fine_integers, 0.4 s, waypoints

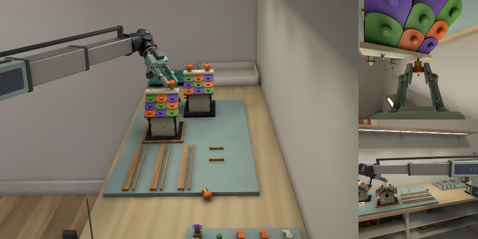R 724 -551 220, -63 -52 -58, 64 -77 -1, 26. Base. Camera -976 -720 730, 93 8 -36, 6 -100 -5
72418,-55118,22046,23939,8696,-12417,2590,0,0,0

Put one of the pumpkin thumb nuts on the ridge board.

72417,-55119,21739,23943,8694,-12406,1622,-1,-1,0
